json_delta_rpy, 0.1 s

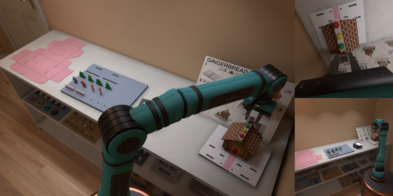R 467 -516 180, 1 0 -100, 41 91 0, 30. Camera -227 -277 959, 66 21 -72, 25 -97 -5

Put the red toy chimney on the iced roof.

{"arm": {"grip": 0.32}}
